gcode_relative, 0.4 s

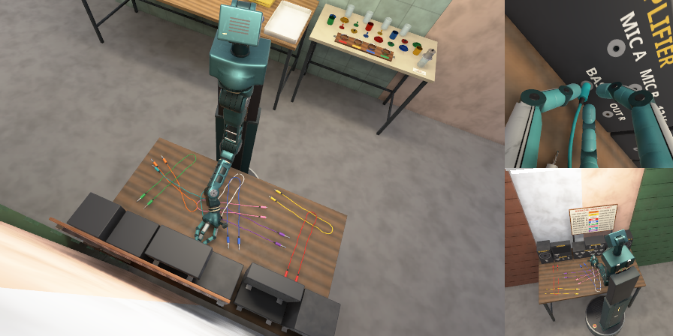R 534 -65 48, 92 -30 -26, -15 -86 48, 25, tips 0 -21 152, 18 10 152, -18 10 152. Base. Camera 804 85 1374, -48 3 -88, -14 98 11

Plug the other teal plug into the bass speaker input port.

G91 G1 X-41.0 Y-23.5 Z32.8 A0.5 B1.2 C-5.8 S21.4
M100 (thumb) 0.0 1.5 0.4
M100 (index) -1.6 -0.2 0.1
M100 (middle) 1.6 -1.3 0.5
